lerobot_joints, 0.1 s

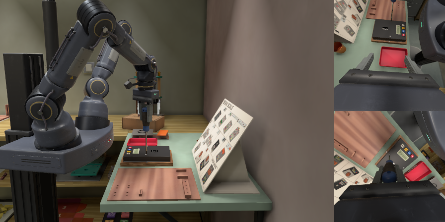R joints -15 40 37 105 -40 64 -165, 351 35 199, 0 1 -100, -86 52 1, 31. L joints 31 16 -21 118 29 66 -150, 296 315 159, 14 -69 -71, -98 -20 0, 89. Torso joints 567. Base. Camera 616 -1023 443, -16 97 -19, 99 17 1
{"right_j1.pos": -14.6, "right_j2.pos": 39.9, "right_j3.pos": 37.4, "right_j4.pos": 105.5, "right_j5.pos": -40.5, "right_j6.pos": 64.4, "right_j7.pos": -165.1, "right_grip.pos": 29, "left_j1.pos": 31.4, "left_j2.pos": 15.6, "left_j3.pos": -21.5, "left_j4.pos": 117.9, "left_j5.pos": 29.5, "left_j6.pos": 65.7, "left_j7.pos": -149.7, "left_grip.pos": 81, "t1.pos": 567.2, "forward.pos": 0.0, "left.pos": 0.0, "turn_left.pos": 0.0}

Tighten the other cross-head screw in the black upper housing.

{"right_j1.pos": -14.8, "right_j2.pos": 40.3, "right_j3.pos": 37.0, "right_j4.pos": 105.8, "right_j5.pos": -40.9, "right_j6.pos": 63.7, "right_j7.pos": -164.6, "right_grip.pos": 0, "left_j1.pos": 31.4, "left_j2.pos": 15.6, "left_j3.pos": -21.5, "left_j4.pos": 117.9, "left_j5.pos": 29.5, "left_j6.pos": 65.7, "left_j7.pos": -149.7, "left_grip.pos": 81, "t1.pos": 567.2, "forward.pos": -0.1, "left.pos": 0.0, "turn_left.pos": 0.0}
